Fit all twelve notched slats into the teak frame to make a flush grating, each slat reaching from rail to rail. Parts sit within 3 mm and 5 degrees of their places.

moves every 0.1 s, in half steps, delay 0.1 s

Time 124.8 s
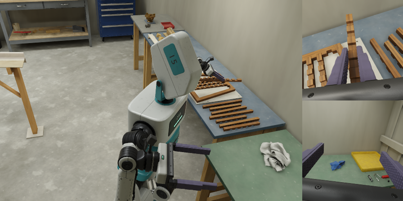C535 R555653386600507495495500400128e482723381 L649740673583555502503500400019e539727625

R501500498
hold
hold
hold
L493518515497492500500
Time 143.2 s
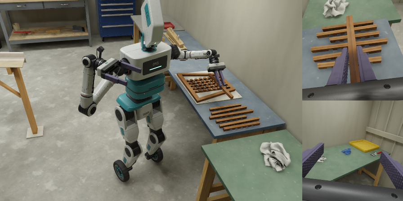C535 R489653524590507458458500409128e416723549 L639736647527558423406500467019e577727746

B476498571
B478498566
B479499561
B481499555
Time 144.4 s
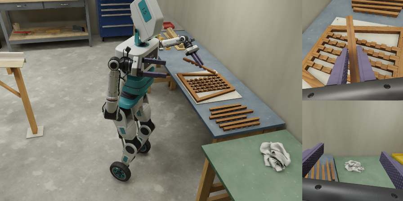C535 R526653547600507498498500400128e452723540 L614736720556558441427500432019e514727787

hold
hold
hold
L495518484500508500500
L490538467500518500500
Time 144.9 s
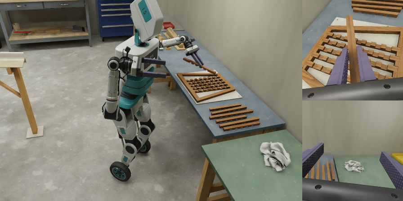C535 R526653547600507497497500400128e452723540 L615736719556558441427500432019e514727787

L487552455500526500500
L486560446502530501500
L489562439502530501500
L493560437502532501500
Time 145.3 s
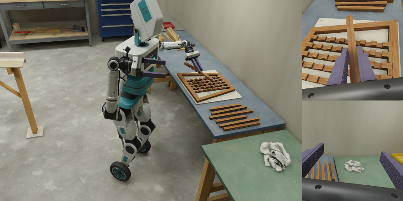C535 R526653547600507497497500400128e452723540 L612747709544558432416500446019e517727787

L497550445502532501500
L500540454502528501500
L499532474503518500500
L499526492503508500500
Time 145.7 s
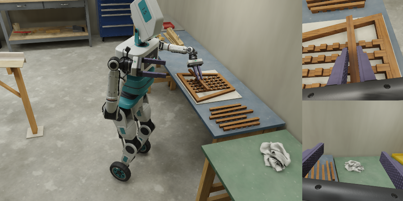C535 R526653547600507497497500400128e452723540 L611759697525560424405500468019e530725787

L498516499500504500500
hold
hold
hold
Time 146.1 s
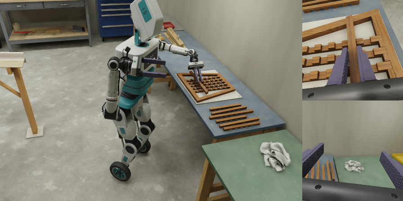C535 R526653547600507497497500400128e452723540 L611762696522560423404500472019e532725786

hold
hold
L500498500
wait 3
L500508500
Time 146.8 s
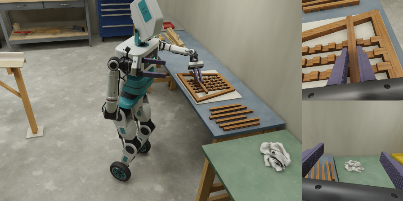C535 R526653547600507497497500400128e452723540 L611762696522560423404500472019e532725786

L500516500
L502516501
L502514501
L501510496
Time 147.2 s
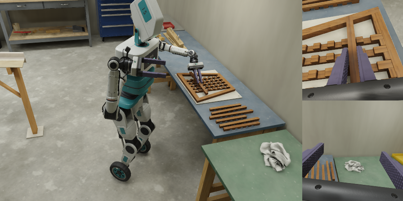C535 R526653547600507497497500400128e452723540 L611765696522560423404500472019e531726786

L502504491
L502504494498500499500
L501508496496500499500
L501510498
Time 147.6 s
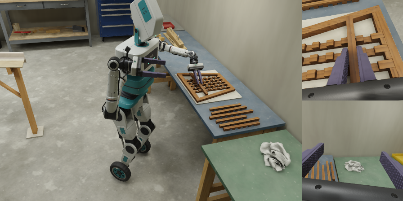C535 R526653547600507497497500400128e452723540 L611766695522560423404500472019e532726785

L500508500
hold
hold
hold
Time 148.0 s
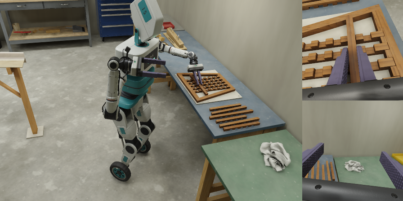C535 R526653547600507497497500400128e452723540 L611768695522559422404500472019e531728785

L501506498e502494504
L500512497503500500500e503494502
L498514499e500498500
L498512499
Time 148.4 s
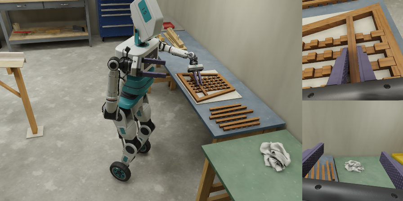C535 R526653547600507497497500400128e452723540 L611769695523559423404500472019e531727785

L501510498
L500504500500500500510
L500502500
hold
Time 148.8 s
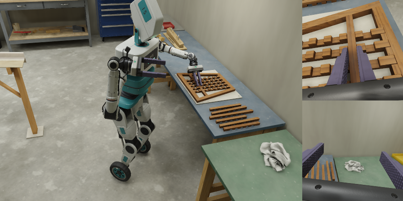C535 R526653547600507497497500400128e452723541 L611771695523559423404500472019e531727785

hold
L501496498
L500482500
L503468500502498501500
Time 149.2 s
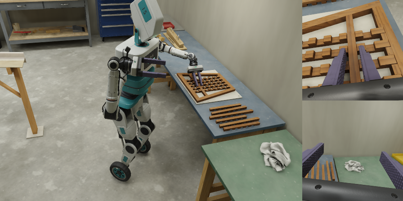C535 R526653547600507497497500400128e452723541 L611771695523559423404500472029e531727785

L513472490503490502500
L524482478506480502503
L532486472506476502500
L536486467504478501500
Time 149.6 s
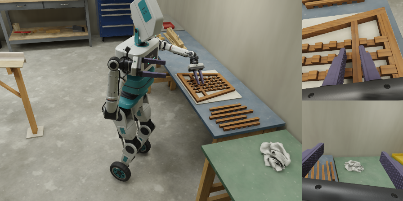C535 R526653547600507497497500400128e452723541 L614765693528562426406500465029e535722787

L536486467503480502500
L533488467503480502500
L534486466502478501500
L537484465502476501500
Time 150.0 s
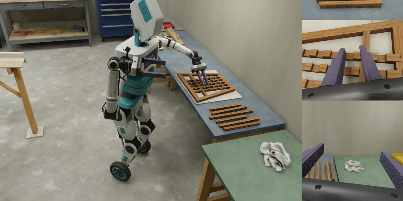C535 R526653547600507497497500400128e452723541 L622762685538565434413500450032e546714786

L540484460502474501500
L544480453502472501500
L546476447500468503500
L546476447500466503500
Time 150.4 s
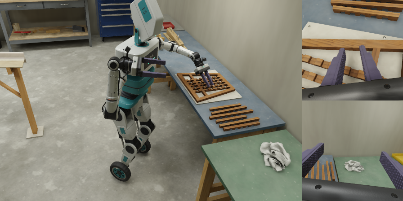C535 R526653547600507497497500400128e452723541 L631759676549566444425500434032e555724775

L543476447502466501500
L537476448502464501500
L533476450502464501500
L530478450500466500500
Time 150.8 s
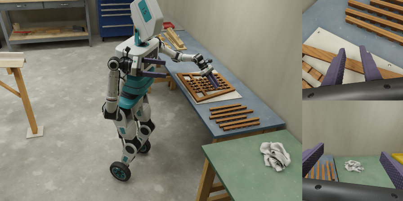C535 R526653547600507497497500400128e452723541 L640753664561568459445499417032e567737753

L526482452500466500500e536502404
L522484454500466500500e539482416
L518484456500468500500e538470424
L514488458500468500500e541454433
